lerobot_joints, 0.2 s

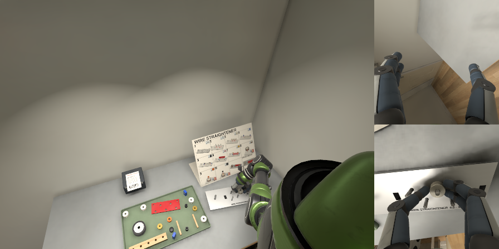R joints 54 28 48 33 -99 54, 416 -585 835, 0 0 -100, -35 -94 0, 27, tips 0 -22 145, 12 21 146, -12 22 146. L joints 10 -25 138 0 -105 0, 402 276 1037, 73 13 -67, -66 -12 -74, 126, tips 0 75 145, 12 -74 147, -12 -74 147. Torso joints 755. Base. Camera 106 -46 1771, 67 -39 -63, -51 -86 0
{"right_j1.pos": 54.2, "right_j2.pos": 27.8, "right_j3.pos": 47.6, "right_j4.pos": 32.7, "right_j5.pos": -98.6, "right_j6.pos": 54.1, "right_grip.pos": 21, "right_thumb_x.pos": 0.0, "right_thumb_y.pos": -22.5, "right_thumb_z.pos": 145.2, "right_index_x.pos": 11.5, "right_index_y.pos": 20.9, "right_index_z.pos": 146.2, "right_middle_x.pos": -11.5, "right_middle_y.pos": 22.1, "right_middle_z.pos": 146.4, "left_j1.pos": 10.2, "left_j2.pos": -24.8, "left_j3.pos": 137.8, "left_j4.pos": 0.2, "left_j5.pos": -105.2, "left_j6.pos": -0.3, "left_grip.pos": 100, "left_thumb_x.pos": 0.0, "left_thumb_y.pos": 75.2, "left_thumb_z.pos": 145.4, "left_index_x.pos": 11.5, "left_index_y.pos": -74.1, "left_index_z.pos": 146.5, "left_middle_x.pos": -11.5, "left_middle_y.pos": -74.1, "left_middle_z.pos": 146.5, "t1.pos": 754.5, "forward.pos": 0.0, "left.pos": 0.0, "turn_left.pos": 0.0}

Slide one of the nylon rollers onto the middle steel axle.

{"right_j1.pos": 54.3, "right_j2.pos": 27.2, "right_j3.pos": 49.7, "right_j4.pos": 32.9, "right_j5.pos": -100.0, "right_j6.pos": 54.9, "right_grip.pos": 23, "right_thumb_x.pos": 0.0, "right_thumb_y.pos": -23.5, "right_thumb_z.pos": 145.3, "right_index_x.pos": 11.5, "right_index_y.pos": 21.6, "right_index_z.pos": 146.2, "right_middle_x.pos": -11.5, "right_middle_y.pos": 23.1, "right_middle_z.pos": 146.4, "left_j1.pos": 10.3, "left_j2.pos": -24.8, "left_j3.pos": 137.9, "left_j4.pos": 0.2, "left_j5.pos": -105.2, "left_j6.pos": -0.4, "left_grip.pos": 100, "left_thumb_x.pos": 0.0, "left_thumb_y.pos": 75.2, "left_thumb_z.pos": 145.4, "left_index_x.pos": 11.5, "left_index_y.pos": -74.1, "left_index_z.pos": 146.5, "left_middle_x.pos": -11.5, "left_middle_y.pos": -74.1, "left_middle_z.pos": 146.5, "t1.pos": 754.6, "forward.pos": 0.0, "left.pos": 0.0, "turn_left.pos": 0.0}
